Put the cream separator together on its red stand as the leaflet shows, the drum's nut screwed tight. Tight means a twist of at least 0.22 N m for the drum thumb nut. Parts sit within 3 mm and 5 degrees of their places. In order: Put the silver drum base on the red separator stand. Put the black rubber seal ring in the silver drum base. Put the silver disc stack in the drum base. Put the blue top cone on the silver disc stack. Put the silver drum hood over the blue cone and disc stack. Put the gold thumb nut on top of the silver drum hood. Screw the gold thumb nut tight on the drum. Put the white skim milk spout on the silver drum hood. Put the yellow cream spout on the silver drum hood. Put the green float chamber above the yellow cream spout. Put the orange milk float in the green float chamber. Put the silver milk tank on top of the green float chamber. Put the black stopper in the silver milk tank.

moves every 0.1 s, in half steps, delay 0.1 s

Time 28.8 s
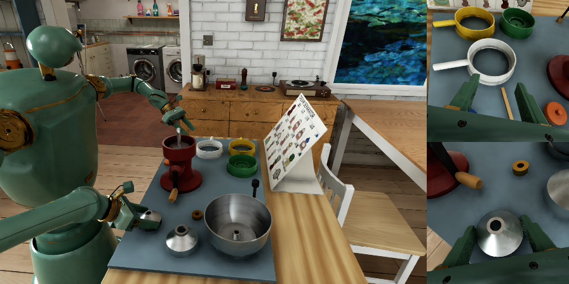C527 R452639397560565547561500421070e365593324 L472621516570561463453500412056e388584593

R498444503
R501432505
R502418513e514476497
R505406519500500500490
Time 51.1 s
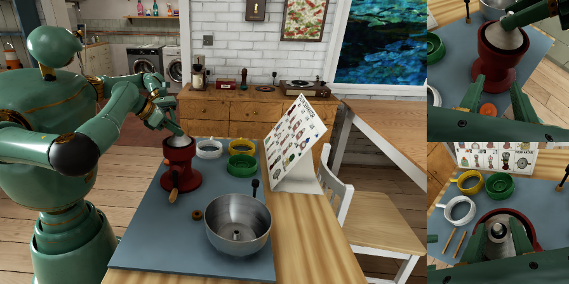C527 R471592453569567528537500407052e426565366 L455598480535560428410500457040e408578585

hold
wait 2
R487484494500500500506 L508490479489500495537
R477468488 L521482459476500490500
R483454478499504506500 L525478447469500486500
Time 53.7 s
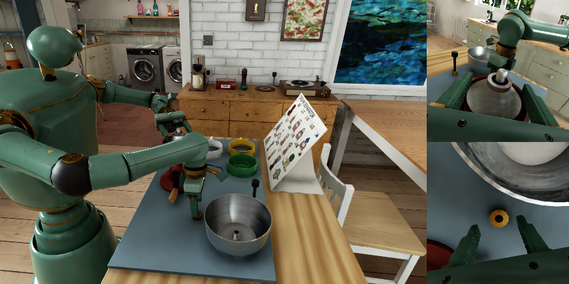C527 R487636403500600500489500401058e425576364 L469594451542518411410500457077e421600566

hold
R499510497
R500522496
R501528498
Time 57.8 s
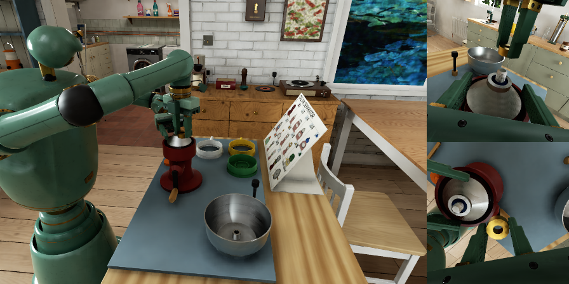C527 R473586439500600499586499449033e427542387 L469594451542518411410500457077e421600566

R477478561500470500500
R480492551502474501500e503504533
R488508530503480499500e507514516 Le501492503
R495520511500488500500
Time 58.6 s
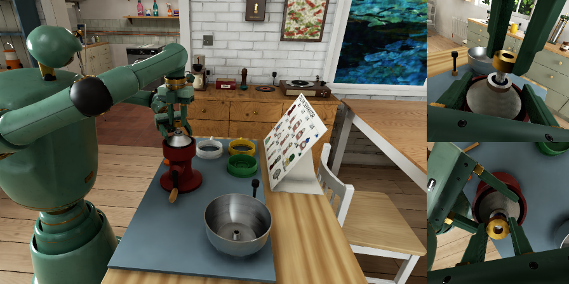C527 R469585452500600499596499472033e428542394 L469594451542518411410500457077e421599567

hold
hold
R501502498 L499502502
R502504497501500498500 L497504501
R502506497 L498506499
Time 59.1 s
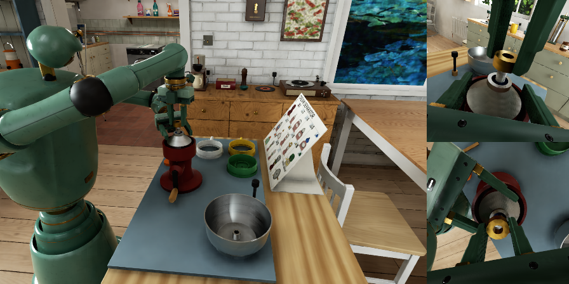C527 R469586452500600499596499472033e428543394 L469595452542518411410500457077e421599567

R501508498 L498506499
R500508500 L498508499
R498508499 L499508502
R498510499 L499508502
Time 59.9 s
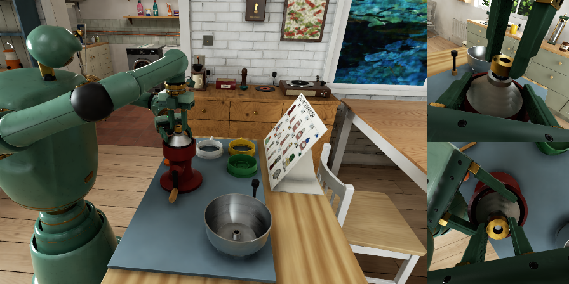C527 R469590452501600499596499472033e429545393 L468596451542516411410501457078e420601567

R500498500500516500500
R500500500500536500500
R500500500500566500500
R500500500500592500500
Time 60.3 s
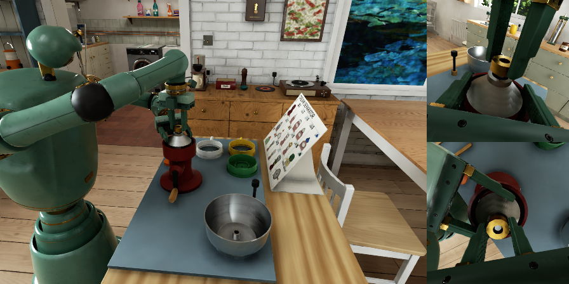C527 R469590452501600499589499454033e429545393 L468596451542516411410501457078e420601567

R500500500500606500500
R500498500501608498500
R500498500501608498500e505516499
R500498500502608501500
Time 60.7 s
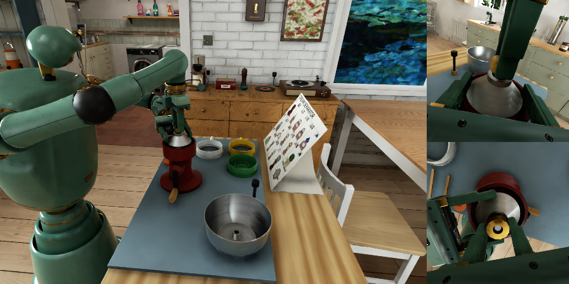C527 R469590452501600499531499405033e430548393 L468596451542516411410501457078e420601567

R500498500502608501500
R499498502500608500500
R499498502500608500500
R499498502502608501500e506524501
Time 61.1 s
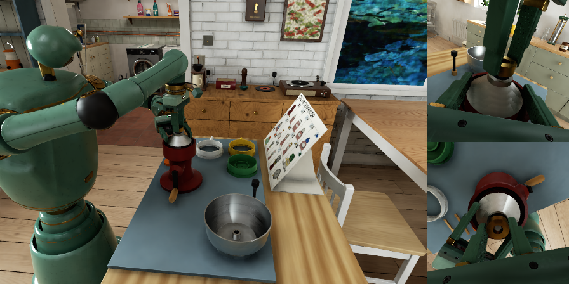C527 R469590452501600499451499413033e430551393 L468596451542516411410501457078e420601567

R500498500503606499500
R500498500503608499500
R499498502500608500500
R501498503500608500500e501508503
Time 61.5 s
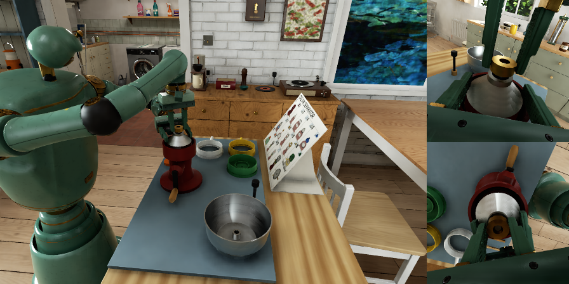C527 R469590451501600499403500475033e432555394 L468596451542516411410501457078e420601567

R501498503501608498500e501498503
R502498501503608499500
R502498501503608499500
R502498501500600500500
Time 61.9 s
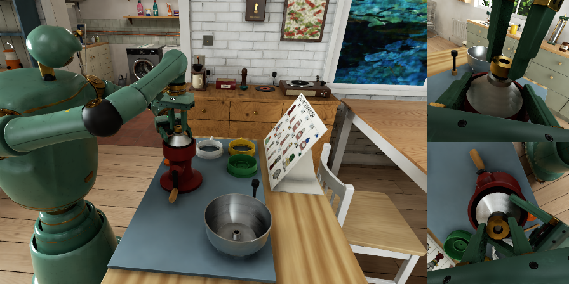C527 R469590452500600499415501553033e432557394 L468596451542516411410500457078e420601567

R502498501500564500500
hold
hold
hold
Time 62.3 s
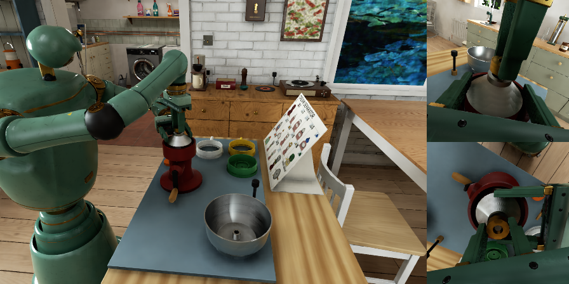C527 R469590452500600499441501581033e432558394 L468596451542516411410500457078e420601567

R502498501501484498515
R502498501501464498509 L500510500
R502498501500432500500
R502498501500404500500 L500512500
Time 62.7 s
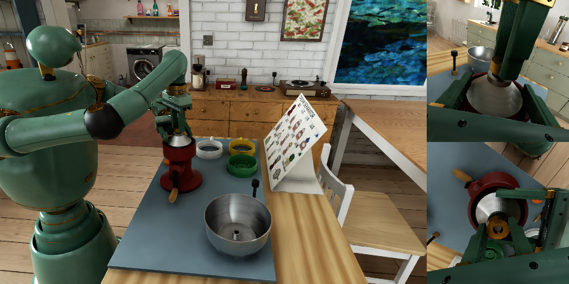C527 R469590452500600499428501569033e432556394 L468596451543516411410500457078e420601567

R501498503502394501500
R499500502502390501500
R500500500501392498500
R501500498501394498500
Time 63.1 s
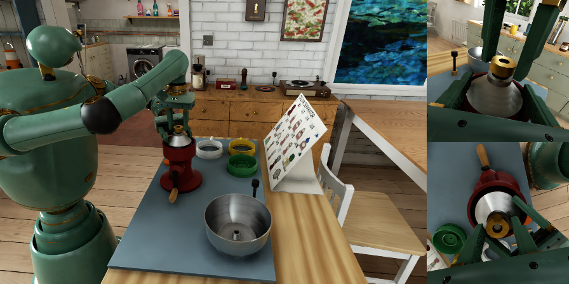C527 R469590452500600499400500497042e431552393 L468596451543516411410501457078e420601567

R500500500500394500500
R500500500500394500500
R500498500500394500500
R501498498500394500500
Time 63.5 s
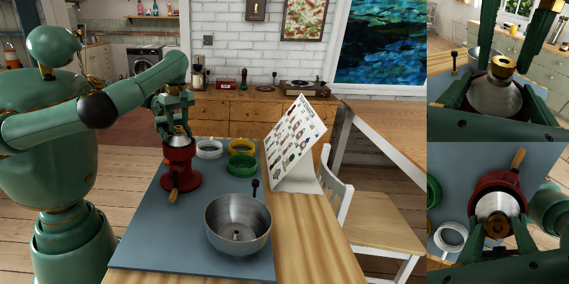C527 R469590452500600499432499426042e430548393 L468596451543516411410501457078e420601567

R500500500502394501500e497490501
R500500500502394501500
R501500498500394500500
R500498500500394500500
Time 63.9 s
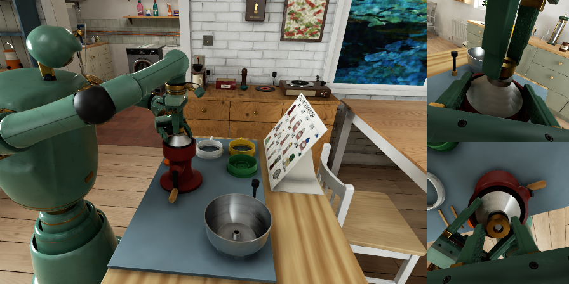C527 R469590452499600499506499400042e429546393 L468596451543516411410501457078e420601567

R500500500500392500500
R500500500502392501500
R500498500502394501500
R501500498500394500500e498496499
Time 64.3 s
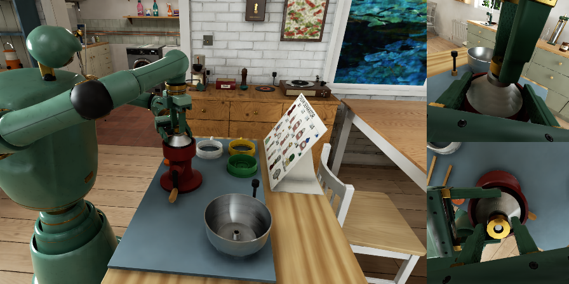C527 R469590452499600499576500435042e428543394 L468596451543516411410501457078e420601567

R502500501500394500500
R502500501502394501500
R500500500502394501500
R501500498500394500500
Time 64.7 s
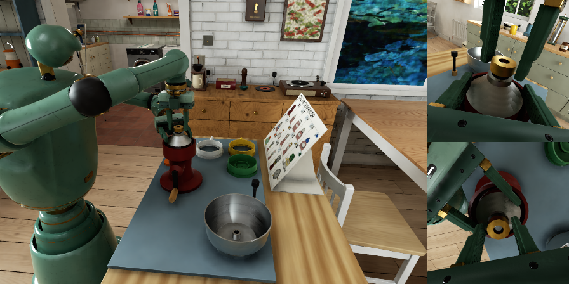C527 R469590452500600499600500509042e427542394 L468596451543516411410501457078e420601567

R501500498500392500500
R500500500500392500500
R500500500502394501500
R500498500502394501500
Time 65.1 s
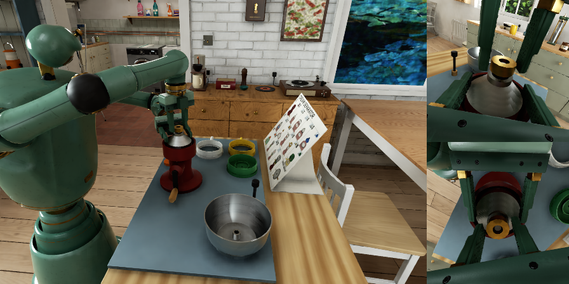C527 R469590452501600499562501578042e427540394 L468596451543516411410501457078e420601567

R500498500500394500500
R500500500500400500500
R500500500500438500500
R500500500500478500500
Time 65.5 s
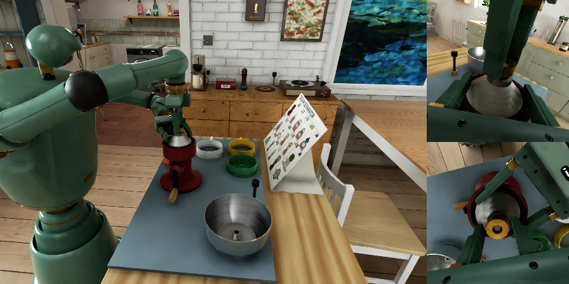C527 R469590452501600499493501600042e426538394 L468596451543516411410501457078e420601567

hold
hold
hold
hold
R503500499
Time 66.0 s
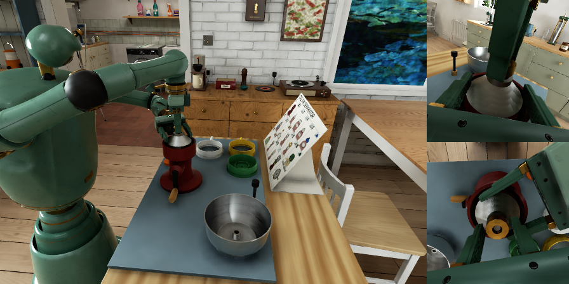C527 R469590452501600499489501599042e426538394 L468596451543516411410501457078e420601567

hold
hold
hold
R500500500500516500481
R500500500500536500500
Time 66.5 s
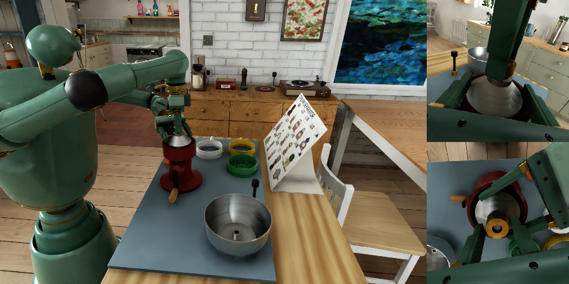C527 R469590452501600499491501600042e426539394 L468596451543516411410501457078e420601567

R500500500500564500500e504510498
R500500500500592500500
R500500500502604501500
R500500500502606501500
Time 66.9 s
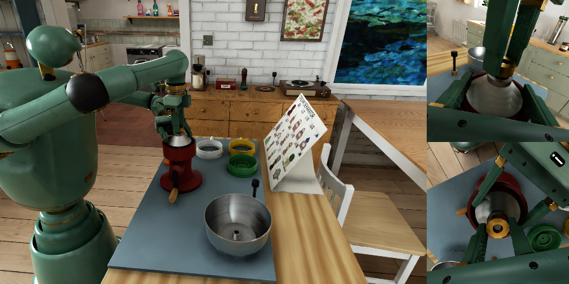C527 R469590452501600499544501590033e427540393 L468596451543516411410501457079e420601567

R499500502500606500500
R501500503500606500500
R501500503503606499500
R502500501503606499500
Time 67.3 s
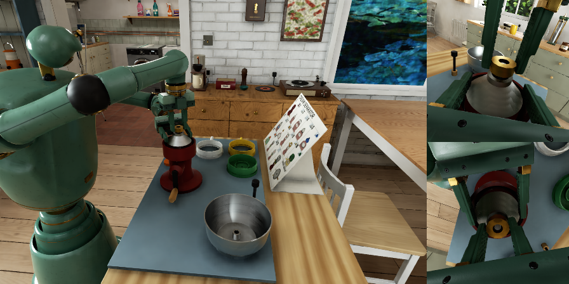C527 R469590451501600499595500531033e427541393 L468596451543516411410501457079e420601567

R502500501503606499500e506514494 L500512500
R502500501501606498500
R502500501501606498500
R502500501501606498500
